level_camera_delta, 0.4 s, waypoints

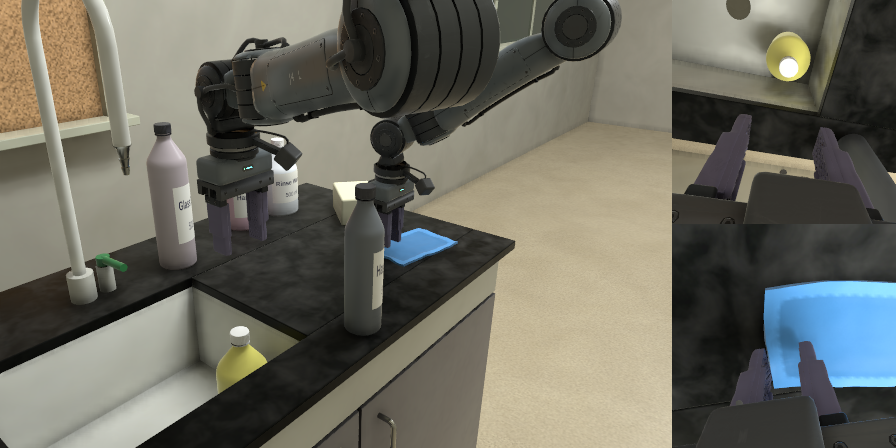R 107 459 1029, 0 100 0, 65 0 76, 26. L -135 324 725, 0 100 0, 64 0 77, 55. Base. Camera 503, 0 39 92, 100 0 0

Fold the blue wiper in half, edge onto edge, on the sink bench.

R557437523500500500498 L500500500500500500500 B500500500
